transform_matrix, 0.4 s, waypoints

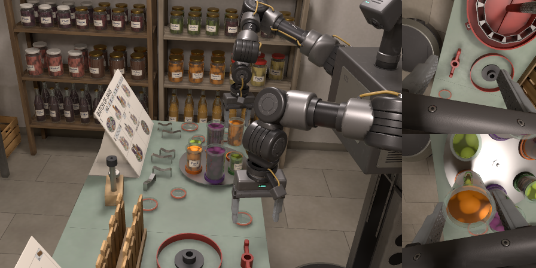R 425 -281 184, 0 1 -100, 99 11 1, 68. L 503 388 300, 0 0 -100, 100 -1 0, 87. Base. Camera 741 1193 993, -11 -86 -50, -99 10 4
right matrix: -0.106 0.994 0.005 0.425 0.994 0.106 0.005 -0.281 0.004 0.005 -1.000 0.184; gripper: 0.068
left matrix: 0.012 1.000 -0.004 0.503 1.000 -0.012 -0.001 0.388 -0.001 -0.004 -1.000 0.300; gripper: 0.087
base: 0.000 0.000 0.000

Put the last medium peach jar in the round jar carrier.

right matrix: -0.132 0.991 -0.002 0.418 0.991 0.132 -0.001 -0.298 -0.001 -0.002 -1.000 0.132; gripper: 0.058
left matrix: 0.012 1.000 -0.004 0.503 1.000 -0.012 -0.001 0.389 -0.001 -0.004 -1.000 0.299
